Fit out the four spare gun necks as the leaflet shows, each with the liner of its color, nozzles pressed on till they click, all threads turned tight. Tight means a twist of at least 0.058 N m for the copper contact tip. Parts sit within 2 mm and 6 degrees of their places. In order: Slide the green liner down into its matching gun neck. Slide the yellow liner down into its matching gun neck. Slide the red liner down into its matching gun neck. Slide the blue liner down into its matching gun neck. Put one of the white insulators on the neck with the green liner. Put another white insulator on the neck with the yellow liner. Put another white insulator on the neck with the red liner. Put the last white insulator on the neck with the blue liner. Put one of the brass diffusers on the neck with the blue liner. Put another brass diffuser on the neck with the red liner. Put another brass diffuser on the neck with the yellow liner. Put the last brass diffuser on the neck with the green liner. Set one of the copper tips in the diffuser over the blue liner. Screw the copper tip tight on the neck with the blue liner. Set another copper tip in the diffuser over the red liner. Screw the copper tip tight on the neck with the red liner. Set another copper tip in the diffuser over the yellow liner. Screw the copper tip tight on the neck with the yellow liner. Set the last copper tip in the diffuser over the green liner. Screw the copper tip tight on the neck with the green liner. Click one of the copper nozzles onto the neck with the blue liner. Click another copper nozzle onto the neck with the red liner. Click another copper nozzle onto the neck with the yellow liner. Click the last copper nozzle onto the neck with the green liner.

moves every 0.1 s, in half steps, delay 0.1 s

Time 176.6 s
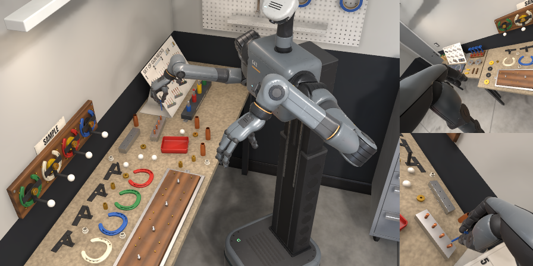C539 R446825718501600502401501489002t517536624i524554625m506555624r486543556e555795718 L525726500500600500589500545096t517513622i529394623m506393625r482393621e617734510

R585476561501494499500
R585476561501494499500
R582478558501494499500
R575484552
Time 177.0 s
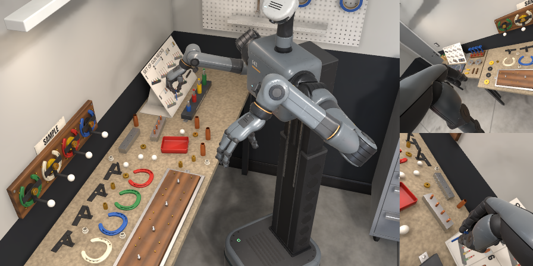C539 R465820731501600503401502484002t517536624i524554625m506555624r486543556e573788722 L525726500500600500589500545096t517513622i529394623m506393625r482393621e617734510

R562496542499496499500
R544508532500494497500e534486493
R524522519501496499500
R506528505
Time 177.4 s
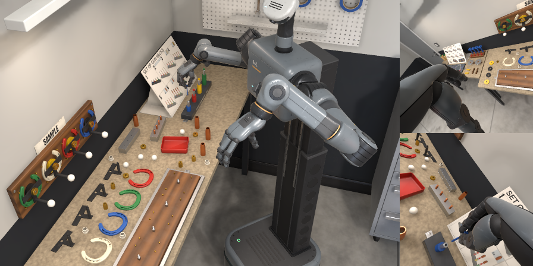C539 R477820740501600504402502481002t517536624i524554625m506555624r486543556e585782721 L525726500500600500589500545096t517513622i529394623m506393625r482393621e617734510

R500522500
hold
hold
hold
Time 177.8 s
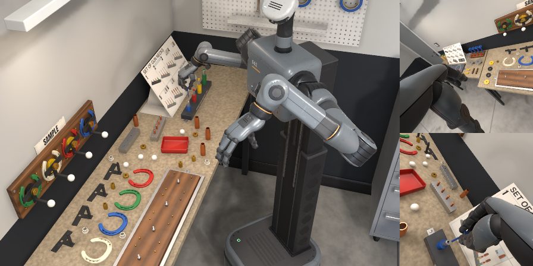C539 R478823740502600504402502481002t517536624i524554625m506555624r486543556e585782720 L525726500500600500589500545096t517513622i529394623m506393625r482393621e617734510

R500508500500500503500
R500516500499500504500
R501518501497500506500
R501514501499500507500
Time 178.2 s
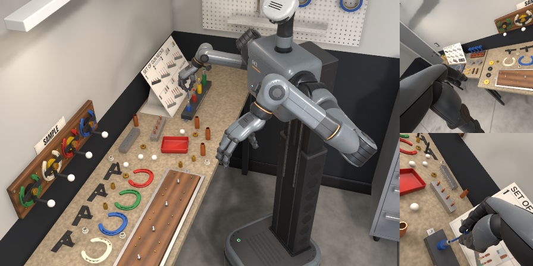C539 R478825740499600503402500481002t517536624i524554625m506555624r486543556e586783719 L525726500500600500589500545096t517513622i529394623m506393625r482393621e617734510

R503508500
hold
R500500500
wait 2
R500504500499500501500
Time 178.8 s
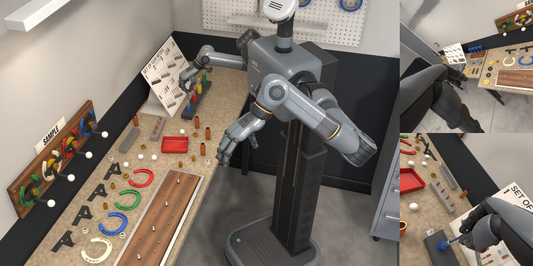C539 R478827740497600503402497481002t517536624i524554625m506555624r486543556e587783717 L525726500500600500589500545096t517513622i529394623m506393625r482393621e617734510

R501508501
R501508501500500503500
R500508500
R500508500
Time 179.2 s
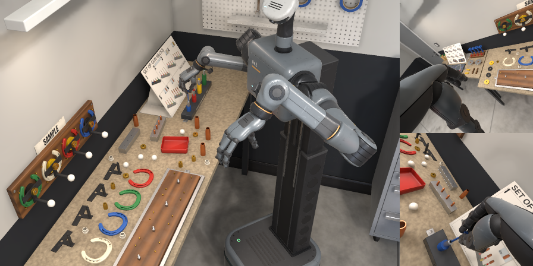C539 R478828740495600503402496481002t517536624i524554625m506555624r486543556e587784716 L525726500500600500589500545096t517513622i529394623m506393625r482393621e617734510

R500508500
R500508500
R500508500
hold
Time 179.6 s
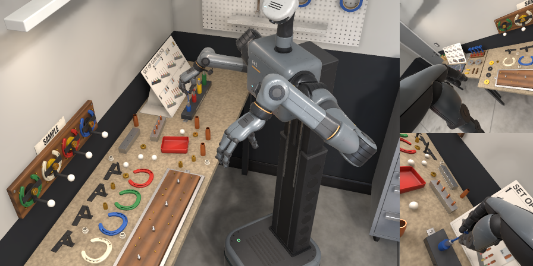C539 R478830740495600503402496481002t517536624i524554625m506555624r486543556e587784716 L525726500500600500589500545096t517513622i529394623m506393625r482393621e617734510

hold
hold
R500502500499500499500t501509497i500494497m500496498
R501498501t500503499i500498499m500499499
Rt500499500i500501500m500501500
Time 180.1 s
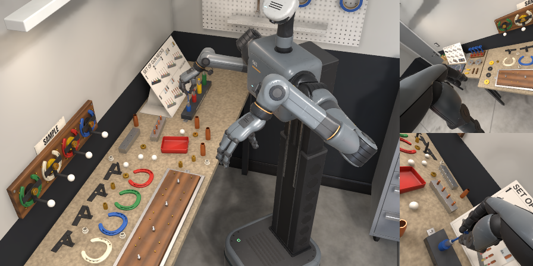C539 R478830740495600502402496481002t516536624i524554625m506555624r486543556e587784716 L525726500500600500589500545096t517513622i529394623m506393625r482393621e617734510

R499498501t500499500i500501500m500501500
R499496501498500496500t500499500i500502500m500502500
R499492501494500492500t500498500i500502500m500502500
R497488500495500493500t500495500i501507500m500506500r500499502
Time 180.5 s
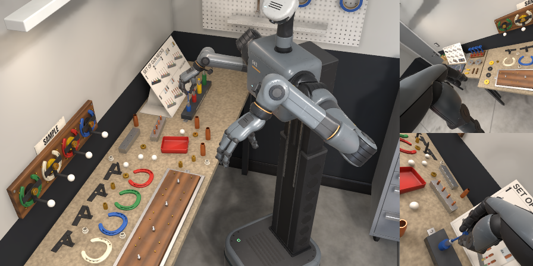C539 R478829740497600502402497481007t516534624i524556625m506558624r486543556e587784717 L525726500500600500589500545096t517513622i529394623m506393625r482393621e617734510

R499486499t500494500i501508500m500506500r500499505
R500484500t500497500m500504500r500497506
R501484501t501505500i499495500m500497500r500498508
R501488499t501507500
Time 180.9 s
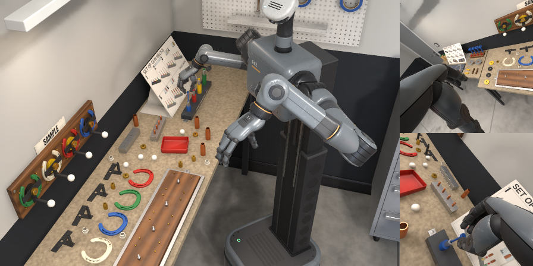C539 R478827740500600500402500481019t516529624i525564625m506564624r487541561e586783719 L525726500500600500589500545096t517513622i529394623m506393625r482393621e617734510

Rt500506500i499493499m500495500
R499498501t500505500i499493499m500495500
Rt500505500i499494500m500495500
R500502500t500505500m500495500
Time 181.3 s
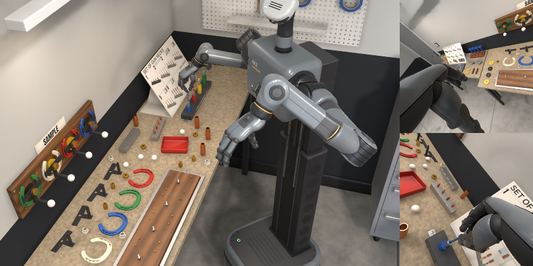C539 R478825740500600500402500481004t517536624i524555625m506558625r487540566e586783720 L525726500500600500589500545096t517513622i529394623m506393625r482393621e617734510

R500504500t500505500m500495500
R500506500t501511496i499494497m500495498r500500499
R500508500t503524489i499487494m500489494r500500498
R503512500t504526488i499486494m500489494r500500497
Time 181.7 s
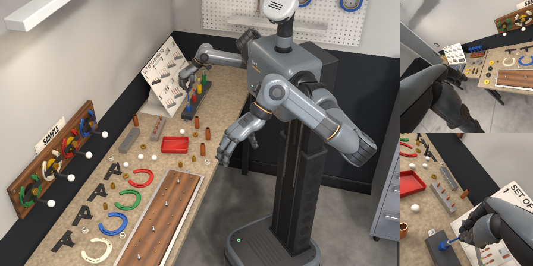C539 R478826740500600500402500481000t517541624i524552625m506552624r487540566e586783720 L525726500500600500589500545096t517513622i529394623m506393625r482393621e617734510

R504514501t503521491i499487495m500491496r500500497
R506514500t502512495i499492497m500496498r500500497
R507520501t502515494i499488496m500496498r500500497
R504524501t503516493m500496498r500500497
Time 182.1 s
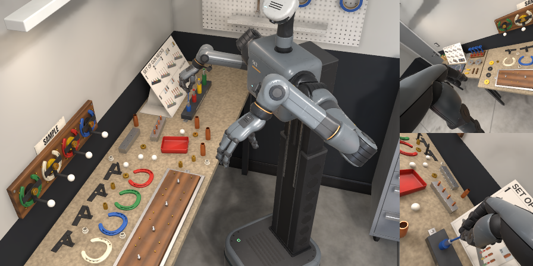C539 R478827740499600500402499481000t516544623i524552625m506548622r487540562e586783719 L525726500500600500589500545096t517513622i529394623m506393625r482393621e617734510

R504530501t503518492i499487495m500496498r500501498
R501534501t503518493i499490496r500502499
R497534503t503520492i499490495m500495498r500501500
R496530502t504522491i499489495
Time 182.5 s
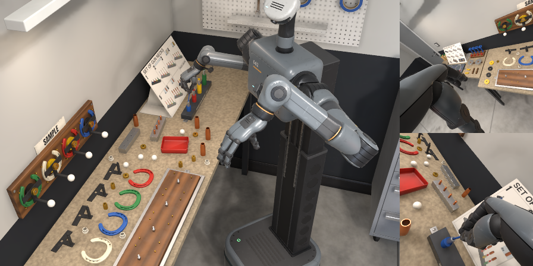C539 R480829740499600501402499481000t516543623i524551625m506548621r487541559e587783718 L526726499500600501589500545096t517513622i529394623m506393625r482393621e617734510

Rt504522490i499486494m500494498
Rt504523489i499485494m500494497
Rt504524489i499484494m500493497
R499524501t504525488i499484493
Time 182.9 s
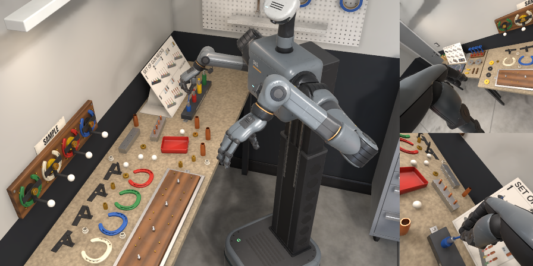C539 R479830740499600501402499481000t516543623i524551625m506548621r487541560e587783718 L525726499500600501589500545096t517513622i529394623m506393625r482393621e617734510

R496528502i499483493
R492534500t505527487m500492496
R493542502i499484493
R496548502t505528485i499483492
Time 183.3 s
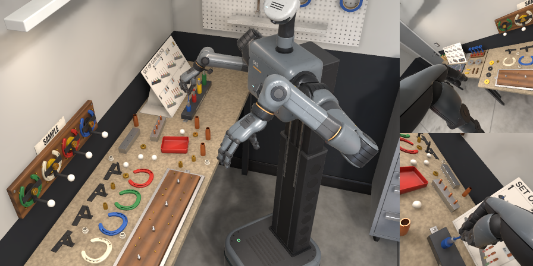C539 R479830740499600501402499481000t516543623i524550625m506547621r487541560e586784718 L526726499500600501589500545096t517513622i529394623m506393625r482393621e617734510

R499550501t506529485m500491495r500501499
R501552501t506530485i499482492
R501554501t506530484i498481491m500490495
R499552501t506530483m500490494
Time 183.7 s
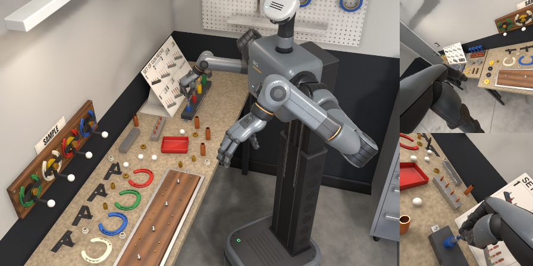C539 R478837740499600501402499481000t516545622i524551625m506547621r487542559e585785717 L525726499500600501589500545096t517513622i529394623m506393625r482393621e617734510

R500546503t506531483i498480490m500489494
R500540503t506532482i498479490r500500499
Rt506533481m500489493
Ri498478489m500488493
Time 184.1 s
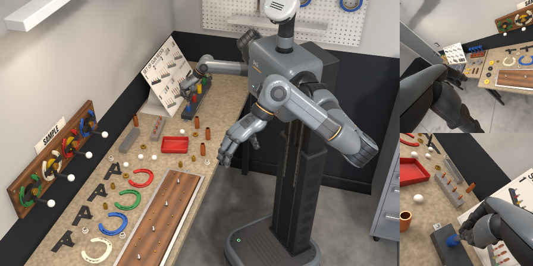C539 R478841740499600501402499481000t516545622i524551625m506547621r487542558e584786716 L526726499500600501589500545096t517513622i529394623m506393625r482393621e617734510

Rt507534480i498477489
Rt507534479
R500530503t507535478i498476488m500487492
R500512503t507536478r500500499
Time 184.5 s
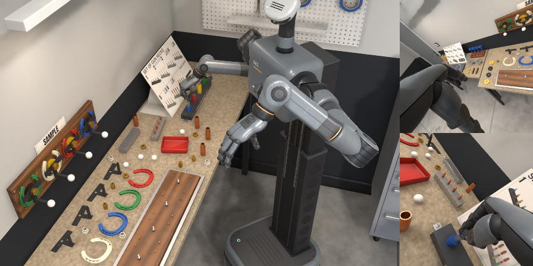C539 R478841740498600501402499481000t516545622i524551625m506547621r487542558e584786716 L526726499500600501589500545096t517513622i529394623m506393625r482393621e617734510

R500492500497498497500
R498476487499490499500t505524487i499486493m500494496r500500502
R497464468500480500500t502499498i500504499m500509501r500499505e502490510
R500474438500474500500t501481502i501515501m500517503r500500507
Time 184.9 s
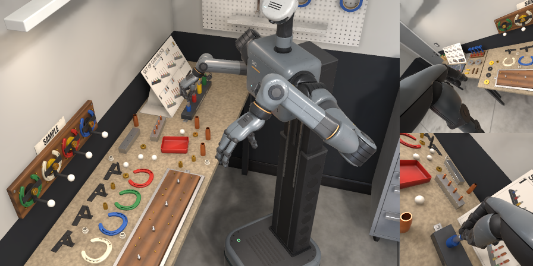C539 R478839739500600500403500478000t516545622i524551625m506548622r487542558e585785717 L524726500500600500589500545096t517513622i529394623m506393625r482393621e617734510

R497488414500474500500t501479502i502516500m500518503r500499506
R492500401500474500500r500499505
R491508400499474499500
R497512400499474499500m500502500
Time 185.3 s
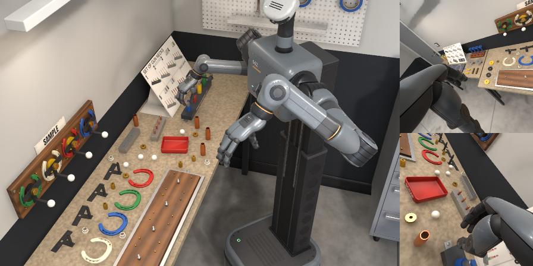C539 R477835722500600500409500459024t517527623i525567625m506567625r487541566e585785717 L525726499500600501589500545096t517513622i529394623m506393625r482393621e617734510

R504510398500474500500
R513508396499474501500
R520508397499474501500e503510484
R526508400499474499500e505508483
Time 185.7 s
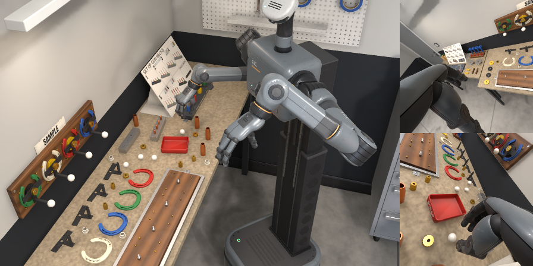C539 R477837699500600500419500442028t517525623i525569625m506569625r487540567e585786715 L525726500500600500589500545096t517513622i529394623m506393625r482393621e617734510

R529508402499474499500e506504487
R535508405500474500500e508500488
R541508407500474500500e509500490
R545508409499474499500e508500491
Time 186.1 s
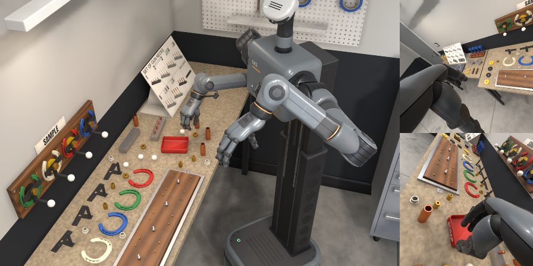C539 R484839677500600501432500427028t517525623i525569625m506569625r487540567e586787712 L525726500500600500589500545096t517513622i529394623m506393625r482393621e617734510

R548508408499472499500e505502491
R545508411499472499500
R543510414499474499500e490504505
R536516427500474500500e484504512
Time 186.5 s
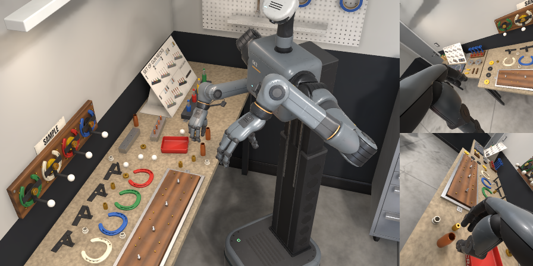C539 R494841657500600500449500414028t517525623i525569625m506569625r487540567e587788710 L525726500500600500589500545096t517513622i529394623m506393625r482393621e617734510

R528522445500476500500e481508509
R515528468497480500500e481508507
R506530487497486500500
R503520497
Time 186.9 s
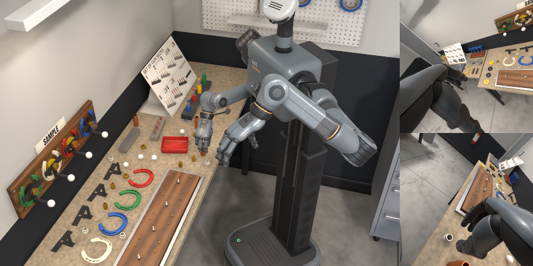C539 R500845645500600501465500406028t517525623i525569625m506569625r487540567e583789712 L525726500500600500589500545096t517513622i529394623m506393625r482393621e617734510

hold
R500500500500500500500
hold
R500504500
R500520497
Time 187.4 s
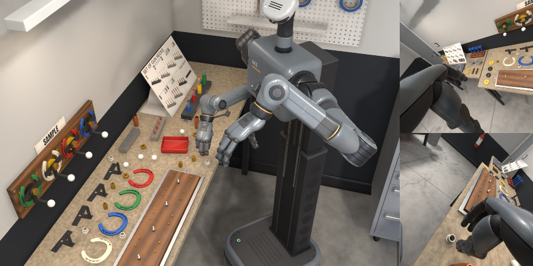C539 R501848644500600500467500406028t517525623i525569625m506569625r487540567e582790712 L525726500500600500589500545096t517513622i529394623m506393625r482393621e617734510

R501536493
R501548493
R501554493
R501548496
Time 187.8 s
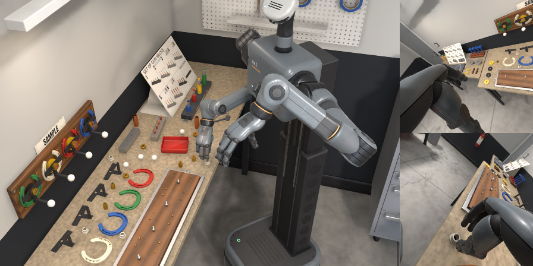C539 R501855643500600500467500406028t517525623i525569625m506569625r487540567e581791711 L525726500500600500589500545096t517513622i529394623m506393625r482393621e617734510

R500538500t500503500i500495500m500497500
R500522500t500505500i499493500m500495500
R500508500t500505500i499493500m500495500
Rt500504500i499493499m500495500
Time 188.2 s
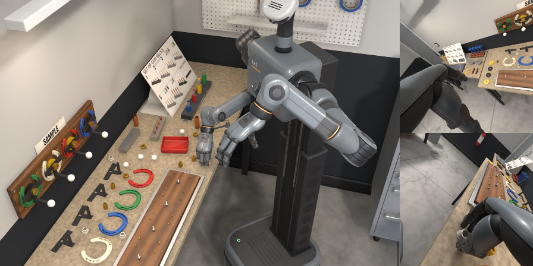C539 R501863643500600500467500406022t517527623i525565625m506566625r487540567e580792710 L525726500500600500589500545096t517513622i529394623m506393625r482393621e617734510

Rt500504500i499493499m500495500
Rt500499500i500498500m500494500
Rm500494500
Rm500497500
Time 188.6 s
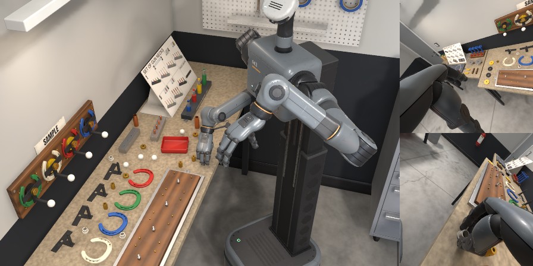C539 R501863643500600500467500406014t517529624i525559625m506560625r487540567e580792710 L525726500500600500589500545096t517513622i529394623m506393625r482393621e617734510

Rt500508499i500496499m500499499r500500499
Rt501513497i499494498m500498498r500500497
Rt501511498
Rm500495497r500500497
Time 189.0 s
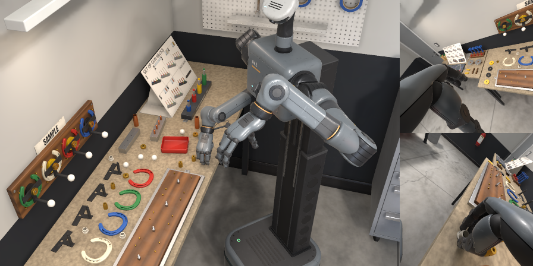C539 R501863643500600500467500406012t517530624i525559625m506559625r487540566e580792710 L525726500500600500589500545096t517513622i529394623m506393625r482393621e617734510

Rr500500497
R500498500t501510497i500494498r500500497
R496480502r500500497e501502499
R487458502t501511497r500500497e497502500
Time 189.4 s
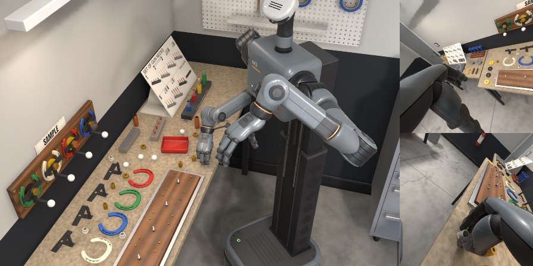C539 R501863643500600500467500406012t517530624i525558625m506559625r487541562e580792710 L525726500500600500589500545096t517513622i529394623m506393625r482393621e617734510

R469438502m500494497e483506504
R453424501500502500500r500501498e468512503
R448424504500514500500t502511497i499493498r500501498e474516490
R445428507500528500500e487516475
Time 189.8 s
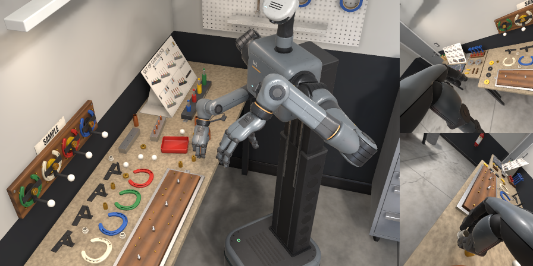C539 R495851643500600500467500406012t516531623i525558625m506559625r487541559e577793711 L525726500500600500589500545096t517513622i529394623m506393625r482393621e617734510

R448436515500534500500r500501499e489512479
R452442526500536500500t502512497e482506502
R453448543500538500500e485502508
R452452562500536500500m500493497e493502499
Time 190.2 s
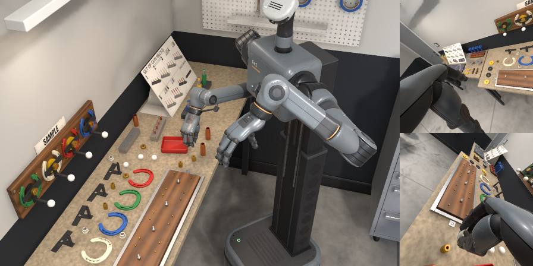C539 R483836646500600500445500416012t517531623i524558625m506559625r487542557e573796708 L525726500500600501589500545096t517513622i529394623m506393625r482393621e617734510

R453458579500536500500i499492497
R455466589501536501500t502513496
R459474595503536500500
R464478599501536501500
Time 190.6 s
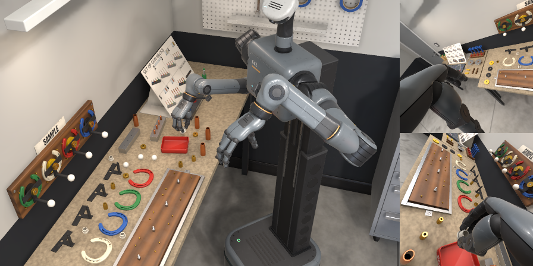C539 R473827663500600500424500435011t517531623i524558625m506559625r486542557e572796708 L525726500500600500589500545096t517513622i529394623m506393625r482393621e617734510

R467482602501538501500
R470486605500538500500e498494517
R471488606500536500500e496488531
R474488606503536500500e495490523
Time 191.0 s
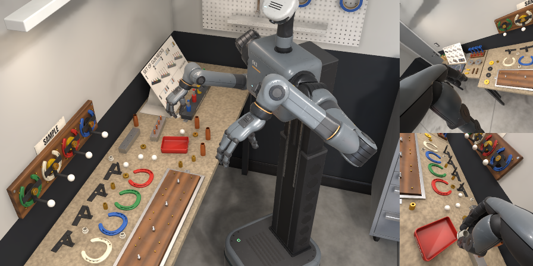C539 R465822685500600500409500459011t517531623i524558625m506559625r486542557e572795710 L525726500500600501589500545096t517513622i529394623m506393625r482393621e617734510

R481490607503536500500
R488492605501536501500
R495494606501536501500
R504494606501536501500
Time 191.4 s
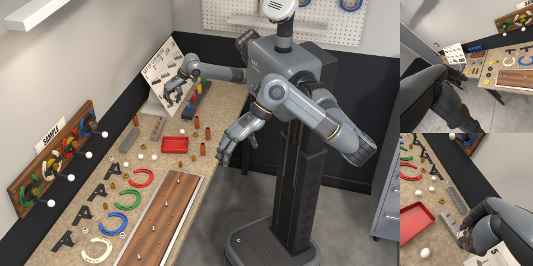C539 R461820709500600500401500485011t517531623i524558625m506559625r486542557e571794713 L525726500500600500589500545096t517513622i529394623m506393625r482393621e617734510

R516498604501538501500
R528502601501538499500
R540506593501536499500e533486503
R551510587501534501500e546476509
